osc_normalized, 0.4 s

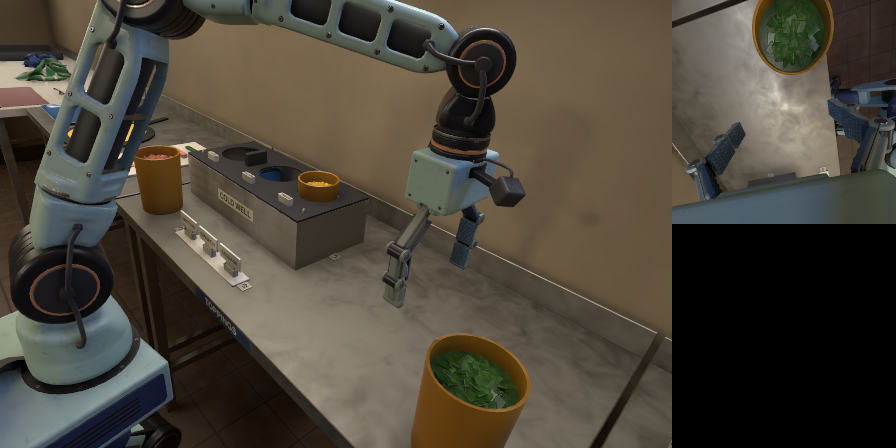R 334 -371 185, 0 0 -100, -99 17 0, 134. Base. Camera -127 -538 509, 72 51 -47, 61 -79 8

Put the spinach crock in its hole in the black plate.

[-0.278, -0.456, -0.057, 0.011, -0.002, 0.001, -1.00, 0.000, 0.000, 0.000]
